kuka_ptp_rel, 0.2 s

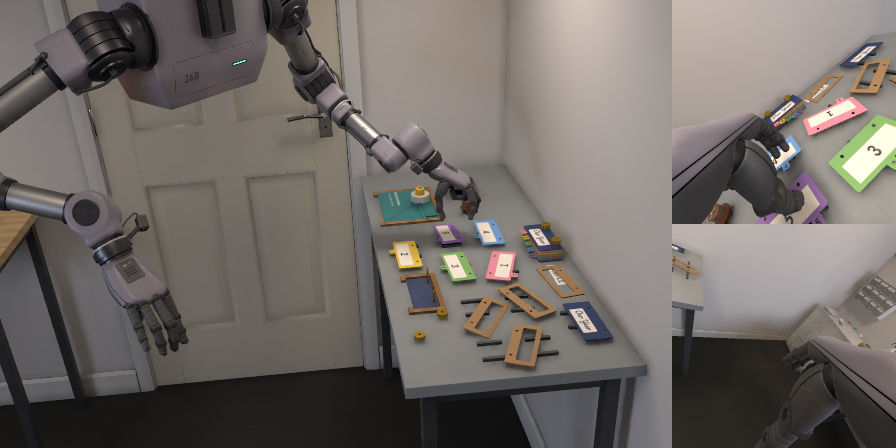R joints -49 58 135 5 -47 54, 304 -370 1028, 0 0 -100, 100 0 0, 96, tips 15 -12 123, 26 105 124, 5 106 125, -16 106 122, -40 102 103. L joints -33 37 100 -3 -40 68, 309 503 890, 5 -5 -100, -80 -60 -1, 54, tips 15 -14 125, 24 -83 126, 5 -82 125, -11 -40 66, -27 -38 60. Torso joints 707. Base. Camera 1262 -868 1709, -64 63 -45, 73 68 -8

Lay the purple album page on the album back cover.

R: PTP_REL {A1 -0.14, A2 0.33, A3 -0.05, A4 -0.15, A5 0.14, A6 0.41}
L: PTP_REL {A1 -2.56, A2 0.33, A3 -4.07, A4 -3.96, A5 3.18, A6 9.61}
L: GRIP(56.5)
